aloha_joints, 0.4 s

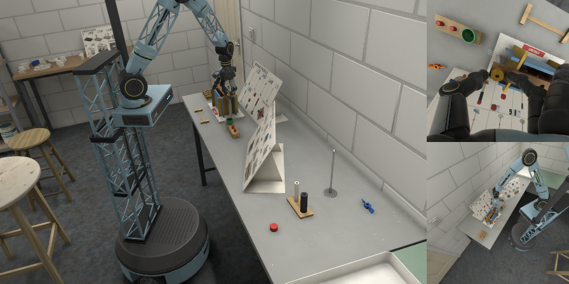R joints -31 33 19 117 -19 33 -72, 457 416 187, 0 -1 -100, -71 71 0, 38, tips 0 -32 176, 30 121 160, 0 29 178, -30 123 158. Torso joints 643. Base. Camera 855 -1483 1034, -23 82 -52, 97 21 -11
[-0.542, 0.578, 0.328, 2.041, -0.335, 0.578, -1.250, 0.25, 0.000, -0.032, 0.176, 0.030, 0.121, 0.160, 0.000, 0.029, 0.178, -0.030, 0.123, 0.158, 0.643, 0.000, 0.000, 0.000]

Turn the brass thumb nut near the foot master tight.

[-0.400, 0.615, 0.510, 2.046, -0.531, 0.610, -1.806, 0.19, 0.000, -0.027, 0.176, 0.030, 0.125, 0.156, 0.000, 0.024, 0.178, -0.030, 0.125, 0.157, 0.643, 0.000, 0.000, 0.000]
